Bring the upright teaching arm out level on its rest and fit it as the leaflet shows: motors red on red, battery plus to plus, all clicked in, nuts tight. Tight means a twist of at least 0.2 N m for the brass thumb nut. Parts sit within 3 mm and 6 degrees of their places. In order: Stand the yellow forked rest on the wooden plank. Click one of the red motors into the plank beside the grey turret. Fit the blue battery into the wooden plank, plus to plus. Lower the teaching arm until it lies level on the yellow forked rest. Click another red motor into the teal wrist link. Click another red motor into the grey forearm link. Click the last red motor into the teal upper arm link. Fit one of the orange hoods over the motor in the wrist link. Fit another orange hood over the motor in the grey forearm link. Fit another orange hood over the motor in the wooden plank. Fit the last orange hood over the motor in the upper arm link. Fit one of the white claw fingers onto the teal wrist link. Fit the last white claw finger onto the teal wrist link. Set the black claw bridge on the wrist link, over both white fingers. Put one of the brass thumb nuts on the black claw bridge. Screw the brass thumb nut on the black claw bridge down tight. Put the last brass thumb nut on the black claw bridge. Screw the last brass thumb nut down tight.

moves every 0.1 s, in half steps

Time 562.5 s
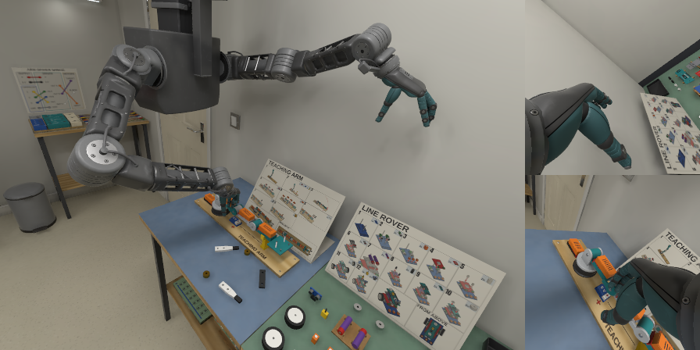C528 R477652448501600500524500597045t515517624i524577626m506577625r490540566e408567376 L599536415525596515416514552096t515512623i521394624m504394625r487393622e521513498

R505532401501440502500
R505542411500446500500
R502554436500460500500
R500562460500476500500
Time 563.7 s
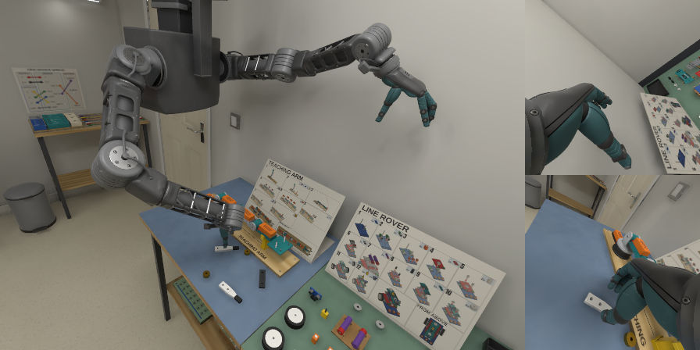C528 R477671428500600500482500598043t515518624i524575626m506576625r490540566e416572382 L599536415525596515416514552096t515512623i521394624m504394625r487393622e521513498

R480544500t500505500i500494500m500495500e500512510
R483546500t500504500i500496500m500495500
R492544499t500504499i500497499m500498499
R496538501t501512497i499493498m500495498r500501498
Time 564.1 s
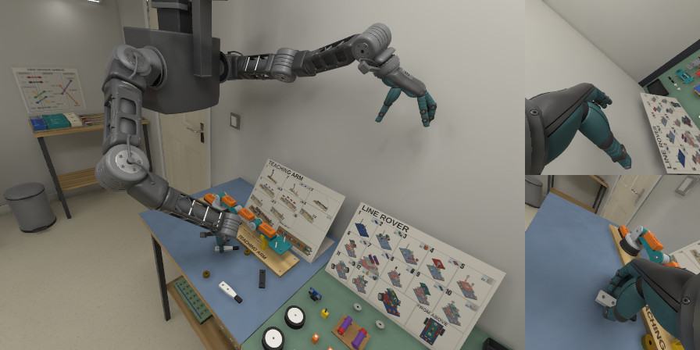C528 R473681427499600500482500598029t515525624i523568625m506569624r490540566e416576385 L599536415525596515416514552096t515512623i521394624m504394625r487393622e521513498

R500522500t500503500i500498500m500499500r500501500
Rt500507499i500496500m500496500r500500498
Rt500506499m500496500r500500497
Rt500505499i500496499
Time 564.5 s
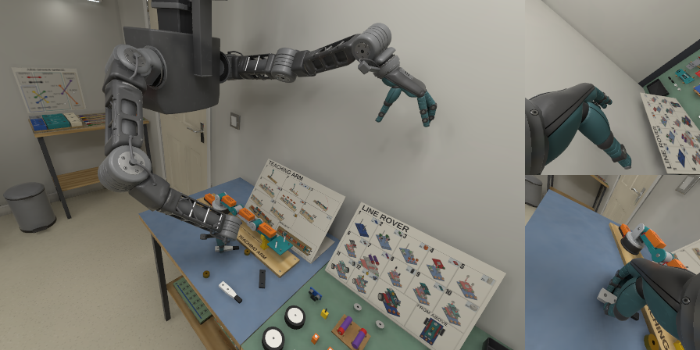C528 R474682428499600500482500598020t516531623i523565625m506565624r490541563e417577386 L599536415525596515416514552096t515512623i521394624m504394625r487393622e521513498

Ri500495499r500500497
R499502498t500505499m500497499r500500497
R499500498t500506499i499495499
Rt500507498i499494499m500496499r500501497
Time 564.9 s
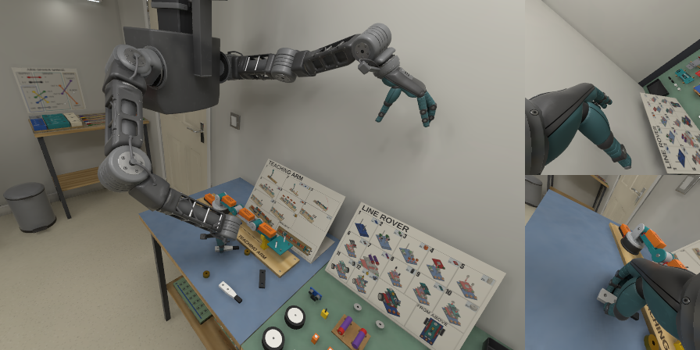C528 R474682428499600500482500598019t516531623i523564625m506565624r490541559e417577386 L599536415525596515416514552096t515512623i521394624m504394625r487393622e521513498

hold
Rt501508498r500501498
Rr500501498
Ri499494499m500496499
hold
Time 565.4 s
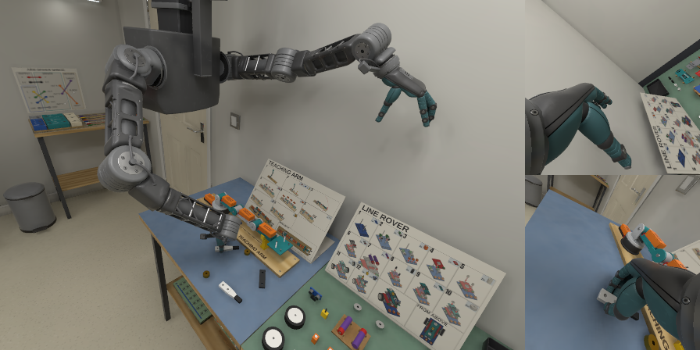C528 R474682428499600500482500598018t516531623i523564625m506564625r490542556e417577386 L599536415525596515416514552096t515512623i521394624m504394625r487393622e521513498

hold
hold
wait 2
R500484500
R502466499500502500500
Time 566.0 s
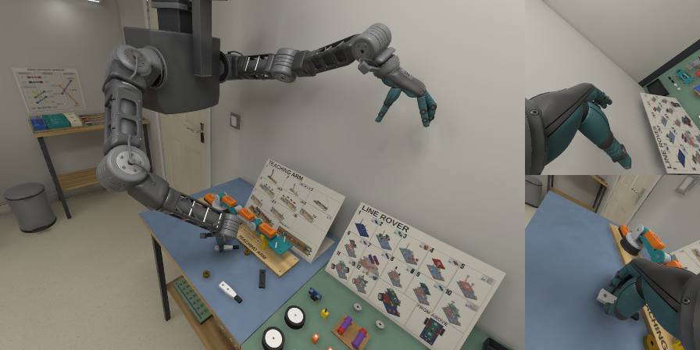C528 R474680428500600500482500598018t516531623i523564626m506564625r490542556e416576385 L599536415525596515416514552096t515512623i521394624m504394625r487393622e521513498

R512442503500514500500
R523428507500528500500
R537426512500546500500e477464470
R545430513500556500500
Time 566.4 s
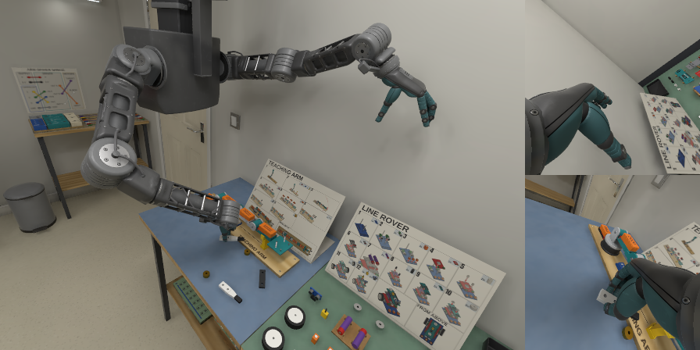C528 R479666429500600499506501600018t516531623i523563626m506564625r490542556e412570380 L599536415525596515416514552096t515512623i521394624m504394625r487393622e521513498

R549434515500560500500
R546438515500560500500
R538448514500550500500
R528462511500536500500
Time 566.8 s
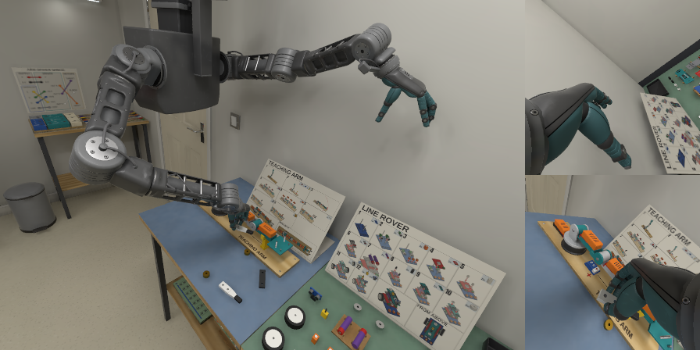C528 R488654432500600499543501590018t516531623i523563626m506564625r490542556e409565376 L599536415525596515416514552096t515512623i521394624m504394625r487393622e521513498

R516480505500520500500
hold
hold
hold
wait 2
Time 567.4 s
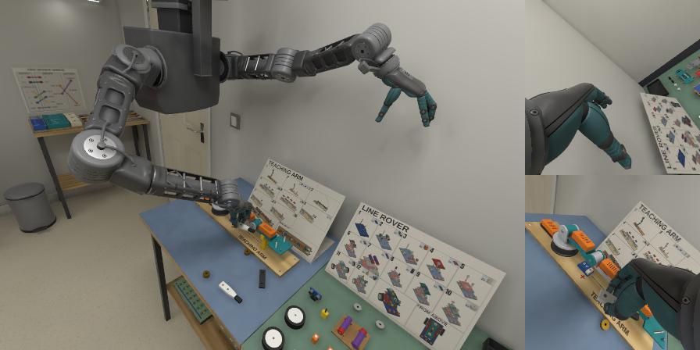C528 R489652432500600499548501588018t516531623i523563626m506564625r490542556e408564375 L599536415525596515416514552096t515512623i521394624m504394625r487393622e521513498

R497502500t502509498i500494498m500496499r500501500
hold
hold
hold
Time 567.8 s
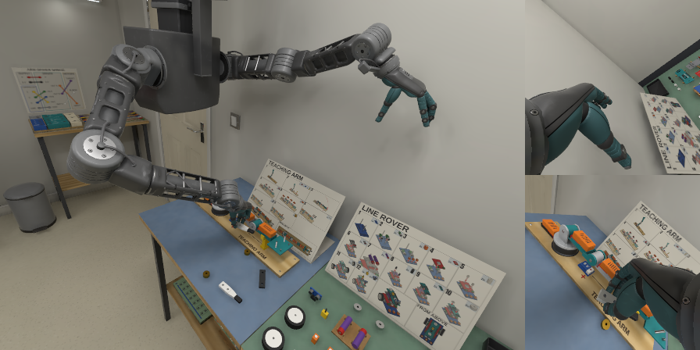C528 R489653432500600499548501588018t516530624i524563625m506564625r490543556e408565375 L599536415525596515416514552096t515512623i521394624m504394625r487393622e521513498

B501500500
B508498500
B522494499
B538489498
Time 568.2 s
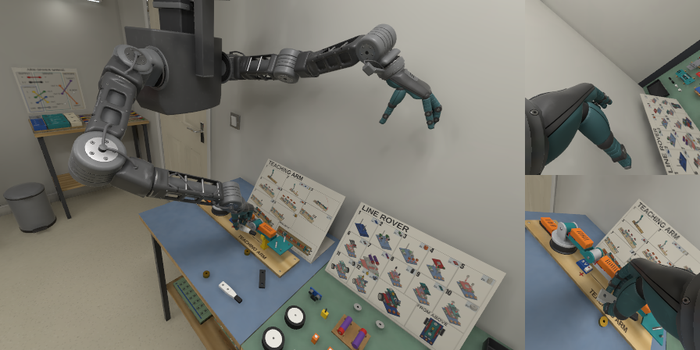C528 R491653430499600500548501588018t516530624i524563625m506564625r490543556e411565373 L601537413525596515416514552096t515512623i521394624m504394625r487393622e524513495

B550486498
B556485498
B556485498
B550487498
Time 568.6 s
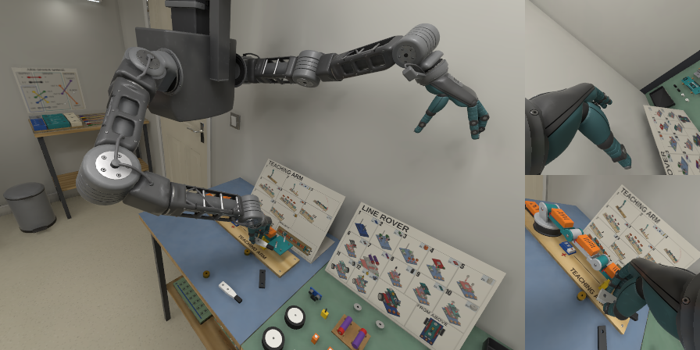C528 R509653411500600499549501587018t516530624i524563625m506564625r490543556e425565357 L618536393525596515416514553096t515512623i521394624m504394625r487393622e540513478

B539490498
B524494499
hold
hold
